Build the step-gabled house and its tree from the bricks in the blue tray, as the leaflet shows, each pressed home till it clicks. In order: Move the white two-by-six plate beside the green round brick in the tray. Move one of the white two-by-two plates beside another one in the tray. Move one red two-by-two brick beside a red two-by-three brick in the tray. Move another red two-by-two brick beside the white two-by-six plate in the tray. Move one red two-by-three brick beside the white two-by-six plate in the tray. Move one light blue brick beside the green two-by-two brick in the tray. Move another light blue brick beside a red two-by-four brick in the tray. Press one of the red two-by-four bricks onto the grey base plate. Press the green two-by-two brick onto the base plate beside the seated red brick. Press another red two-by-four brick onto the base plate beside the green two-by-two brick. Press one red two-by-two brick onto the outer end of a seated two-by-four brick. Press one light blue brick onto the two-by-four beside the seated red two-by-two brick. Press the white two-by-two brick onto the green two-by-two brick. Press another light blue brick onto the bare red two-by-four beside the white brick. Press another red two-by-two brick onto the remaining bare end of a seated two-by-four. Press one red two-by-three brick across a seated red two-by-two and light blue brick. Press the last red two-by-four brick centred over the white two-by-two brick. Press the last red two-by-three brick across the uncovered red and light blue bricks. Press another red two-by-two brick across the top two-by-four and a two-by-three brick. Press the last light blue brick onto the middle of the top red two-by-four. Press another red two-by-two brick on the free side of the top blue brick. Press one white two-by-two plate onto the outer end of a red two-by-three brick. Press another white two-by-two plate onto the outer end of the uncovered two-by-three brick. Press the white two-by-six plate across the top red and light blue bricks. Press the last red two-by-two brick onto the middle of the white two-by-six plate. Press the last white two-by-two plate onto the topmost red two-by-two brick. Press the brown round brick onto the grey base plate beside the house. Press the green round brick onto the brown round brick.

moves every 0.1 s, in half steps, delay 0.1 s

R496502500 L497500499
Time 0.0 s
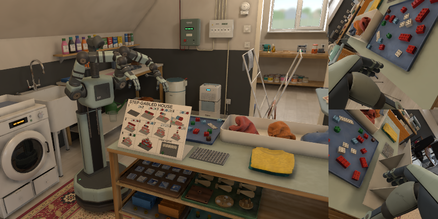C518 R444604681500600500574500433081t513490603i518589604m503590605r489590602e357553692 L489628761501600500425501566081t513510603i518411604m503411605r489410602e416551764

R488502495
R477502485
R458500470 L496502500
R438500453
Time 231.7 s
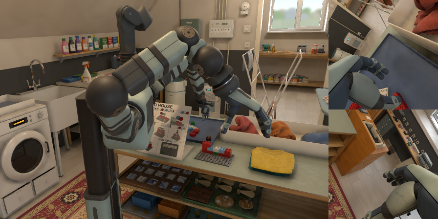C518 R549567400499600500599501489081t513490603i518589604m503590605r489590602e468539384 L560644644500600500456500410044t512490604i520432605m506433605r492466555e527541586

L448500593500498500500
L443500592
L441502588
L437504585
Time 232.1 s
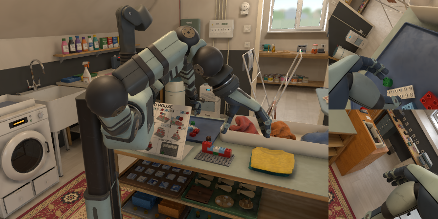C518 R549567400499600500599501489081t513490603i518589604m503590605r489590602e468539384 L548644664499600500457500410044t512490604i520432605m506433605r492466555e520546598

L434504585
L433508583
L432512581
L430520577
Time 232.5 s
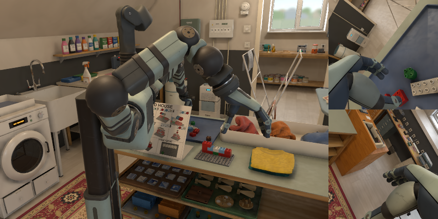C518 R549567400499600500599501489081t513490603i518589604m503590605r489590602e468539384 L534646683499600500457500410044t512490604i520432605m506433605r492466555e510553610

L432528574
L439540564
L446550555
L462552536
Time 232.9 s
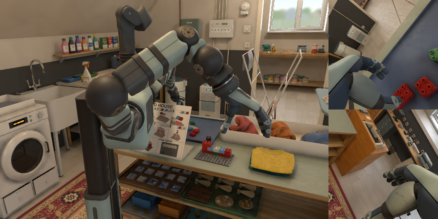C518 R549567400499600500599501489081t513490603i518589604m503590605r489590602e468539384 L521654697499600500457500410044t512490604i520432605m506433605r492466555e499566620

L475550521500498500500
L489540509
L495528504
L497514500501500498500
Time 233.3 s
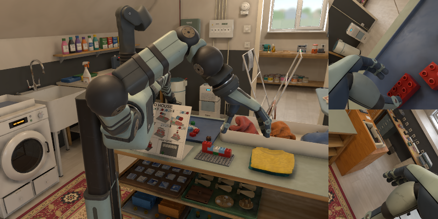C518 R549567400499600500599501489081t513490603i518589604m503590605r489590602e468539384 L518663701499600500458499409044t512490604i520432605m506433605r492466555e494575622

hold
hold
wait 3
L500500497
L499500494
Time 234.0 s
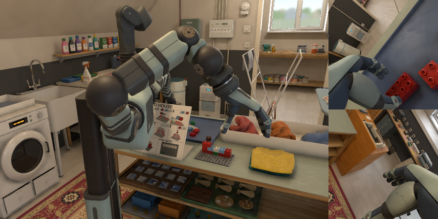C518 R549567400499600500599501489081t513490603i518589604m503590605r489590602e468539384 L517663700500600500458500409044t512490604i520432605m506433605r492466555e494576622

hold
hold
hold
L497510500
L496520499
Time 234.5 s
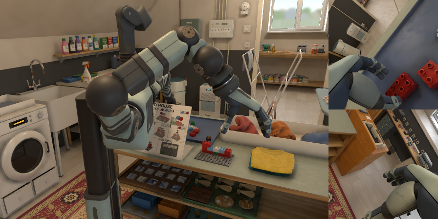C518 R549567400499600500599501489081t513490603i518589604m503590605r489590602e468539384 L518663700500600500458500409044t512490604i520432605m506433605r492466555e494576622

L496528499
L498530499
L498524499
L498516499501500498500
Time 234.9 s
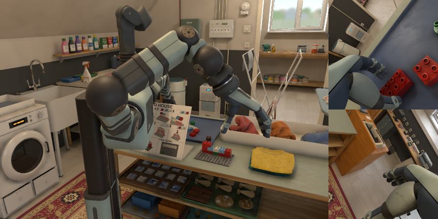C518 R549567400499600500599501489081t513490603i518589604m503590605r489590602e468539384 L517669700500600500458500409044t512490604i520432605m506433605r492466555e491580623

hold
hold
L500502500
hold
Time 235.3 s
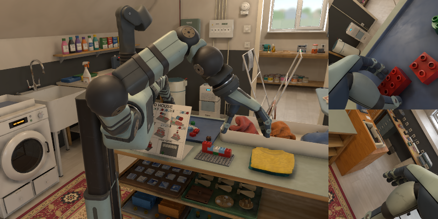C518 R549567400499600500599501489081t513490603i518589604m503590605r489590602e468539384 L517670700500600500458500409044t512490604i520432605m506433605r492466555e491581623

hold
Lt500498500i500502500m500501500
Lt500495500i500505500m500505500
Lt500495500
Lt500495500i500505500m500505500
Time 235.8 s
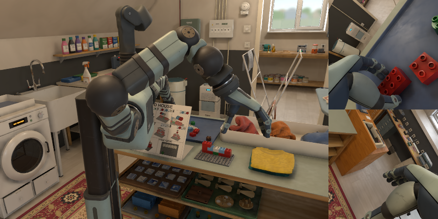C518 R549567400499600500599501489081t513490603i518589604m503590605r489590602e468539384 L517670700500600500458500409037t513486604i520436605m506436605r492466555e491581623

Lt500496500i500505500m500505500
Lt500496500i500505500m500505500
Lt500496500i500505500m500505500
Lt500501500i500505500m499500500
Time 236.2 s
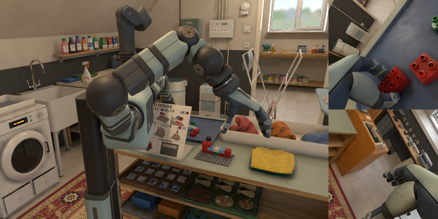C518 R549567400499600500599501489081t513490603i518589604m503590605r489590602e468539384 L517670700500600500458500409029t513483605i520441605m506441605r492466555e491581623

Lt500496499i500502499m499501499
Lt501488497i499504498m500504498r500500498
Lt502480495i499507498m500508497
Lr500500497
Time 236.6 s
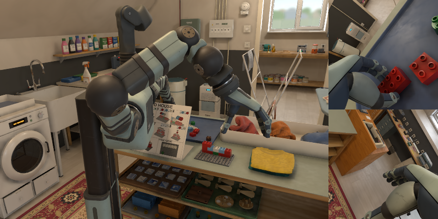C518 R549567400499600500599501489081t513490603i518589604m503590605r489590602e468539384 L517670700500600500458500409027t513481604i520442605m505442605r492466554e491581623

Li499509498m499509498
Lr500500498
Lm500509497r500500498
Lr500500498
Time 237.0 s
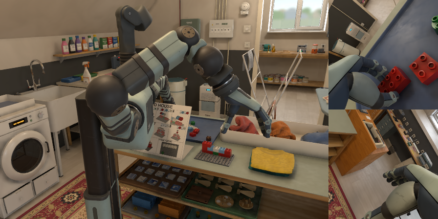C518 R549567400499600500599501489081t513490603i518589604m503590605r489590602e468539384 L517670700500600500458500409026t513481604i520442605m506442605r492466550e491581623

hold
L500500500r500500498
L500490500
L501478498
L505458494r500499498
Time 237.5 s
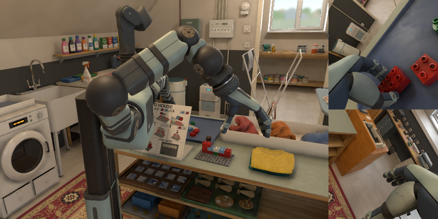C518 R549567400499600500599501489081t513490603i518589604m503590605r489590602e468539384 L517668700500600500458500409026t513481604i520442605m506442605r492466549e492579623

L512440484
L528434464
L544438443
L554452428500502500500r500499499
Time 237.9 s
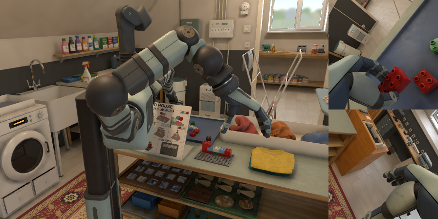C518 R549567400499600500599501489081t513490603i518589604m503590605r489590602e468539384 L524654693501600500458501409026t513481604i520442605m506442605r492465547e503563617

L560468420
L561482416
L562490414
L560494413498502499500
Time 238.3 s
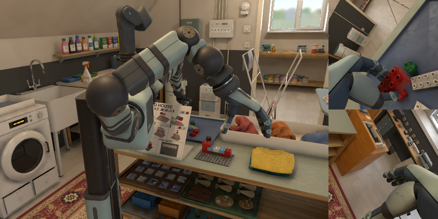C518 R549567400499600500599501489081t513490603i518589604m503590605r489590602e468539384 L537649675501600501457501410026t513481604i520442605m506442605r492464546e514552607

L560498410
L558500409
L557500408
L554500408
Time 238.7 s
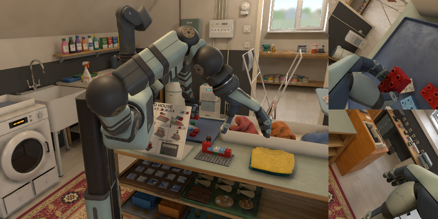C518 R549567400499600500599501489081t513490603i518589604m503590605r489590602e468539384 L550649656501600500456501410026t513481604i520442605m506442605r492464546e523545595

L552502407497502500500
L549502407
L546502405
L544502404500502500500
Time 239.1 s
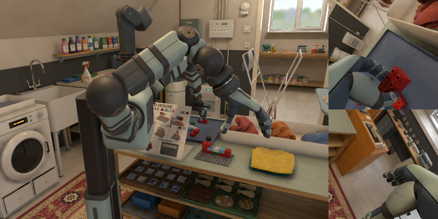C518 R549567400499600500599501489081t513490603i518589604m503590605r489590602e468539384 L561649635501600499455500411026t513481604i520442605m506442605r492464546e529542583

L541502402
L537502401
L531502399
L525502397
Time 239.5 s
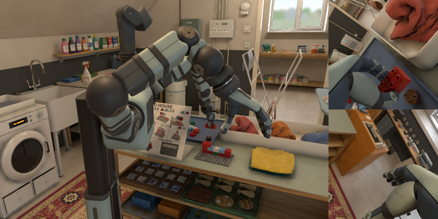C518 R549567399499600500599501489081t513490603i518589604m503590605r489590602e468539384 L570649613501600499454500411026t513481604i520442605m506442605r492464546e535541568

L520502396500502500500
L513502396
L504502395
L497502402498500499500
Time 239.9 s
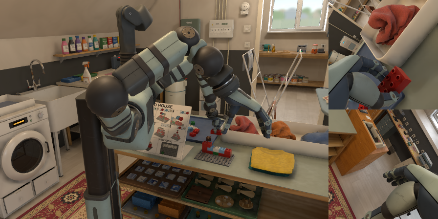C518 R549567399499600500599501489081t513490603i518589604m503590605r489590602e468539384 L573649590501600499454500411026t513481604i520442605m506442605r492464546e536540552

L489502413
L484508430500502500500
L485516450
L489520470
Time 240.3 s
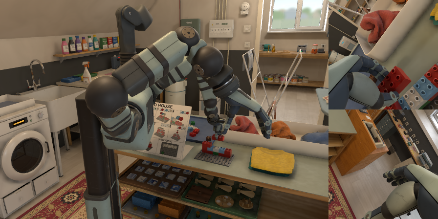C518 R549567399499600500599501489081t513490603i518589604m503590605r489590602e468539384 L570650574502600499453500412026t513481604i520442605m506442605r492464546e535540540

L495520486498500499500
L497514498
hold
hold
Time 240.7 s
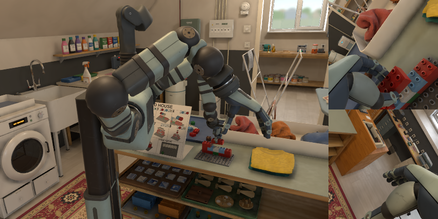C518 R549567399499600500599501489081t513490603i518589604m503590605r489590602e468539384 L570653572502600499453500412026t513481604i520442605m506442605r492464546e536542539

hold
hold
hold
L498502506
hold
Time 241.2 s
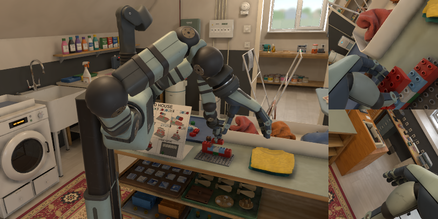C518 R549567399499600500599501489081t513490603i518589604m503590605r489590602e468539384 L570653572502600499453500412026t513481604i520442605m506442605r492464546e536542539

hold
hold
L497508500503500502500
L497514498506500505500
L498522499
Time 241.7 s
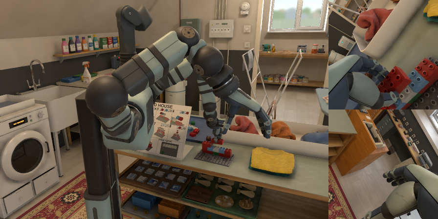C518 R549567399499600500599501489081t513490603i518589604m503590605r489590602e468539384 L569653573501600500453501412026t513481604i520442605m506442605r492464546e537543538

L499524502
L498520503
L498514503
L496512502500500500500
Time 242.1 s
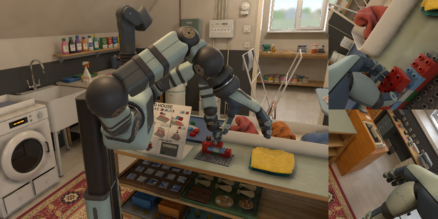C518 R549567399499600500599501489081t513490603i518589604m503590605r489590602e468539384 L570657572500600502453501412026t513481604i520442605m506442605r492464546e539547537

L496514502
hold
hold
hold
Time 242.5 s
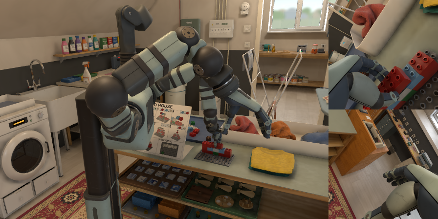C518 R549567399499600500599501489081t513490603i518589604m503590605r489590602e468539384 L569659572500600502453501412026t513481604i520442605m506442605r492464546e540548537

L499506502t502479494i499510498m499510496r500500501
L499508502t503472490i498513496m499514494
L499512502t503471490i498514496
L499518502t503470489i498515495m499515494
L497522500
L497526500
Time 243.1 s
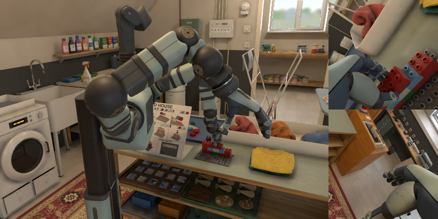C518 R549567399499600500599501489081t513490603i518589604m503590605r489590602e468539384 L569660572500600502453502412025t512481604i520443605m505443604r492464547e540549537

L497530500t503469489m500514495
L497532500
hold
hold
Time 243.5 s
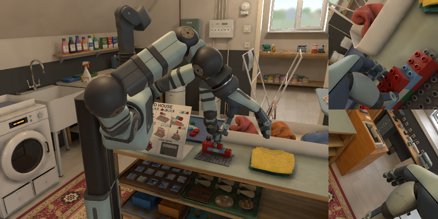C518 R549567399499600500599501489081t513490603i518589604m503590605r489590602e468539384 L569661572501600503453503412025t512481604i520444604m504443604r492464547e541551537

L497514500
L497504500
L496502502
hold
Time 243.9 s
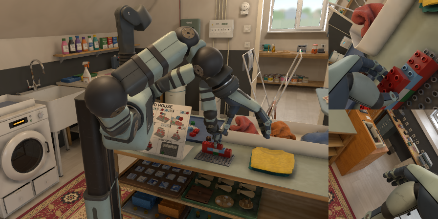C518 R550567399499600500599501489081t513490603i518589604m503590605r489590602e468539384 L569660573500600502453501412026t512482604i520444605m505443604r492464547e540550537

hold
Lt503476492i499511497m500510496
L498502503t501492498i500504499m500504499
Lt500501500i499500500m500501500
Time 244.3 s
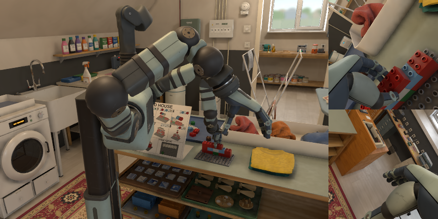C518 R549567399499600500599501489081t513490603i518589604m503590605r489590602e468539384 L569660573500600502453502412026t513482604i520443605m505443604r492464547e540549537

L500500503i500499500m500499500
Lt499500500
L499498502t500500499i500499500m500499500
L499488502t500502500i500497500m500497500
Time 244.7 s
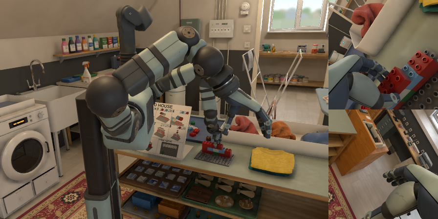C518 R549567399499600500599501489081t513490603i518589604m503590605r489590602e468539384 L570660573500600502453501412030t512485604i520442605m505442605r492464547e540549537

L498476503500502500500t500506500i500493500m500493500r500501502
L498456506500512500500t500507500i500491500m500491500r500501504
L501436513498522499500t500504500i500494500m500494500r500501504
L502430531497530500500t500501500r500501505
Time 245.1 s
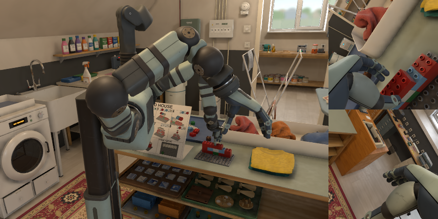C518 R549567399499600500599501489081t513490603i518589604m503590605r489590602e468539384 L570652573500600502448502415043t512490604i520434605m505434605r492465550e535540539

L504434552497536500500t501499500r500501504
L506446571498538499500r500501503
L505462582500538500500r500500502
L501474587500538500500t500499500
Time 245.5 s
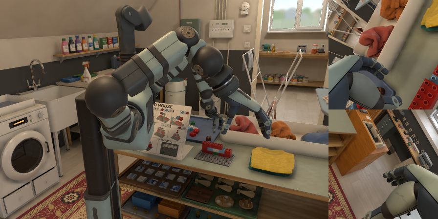C518 R549567399499600500599501489081t513490603i518589604m503590605r489590602e468539384 L571638587500600501425501434044t513490604i520433605m505433605r492466555e527528557

L497482589498540499500
L491490592498540499500
L485498593500538500500
L482502590500538500500
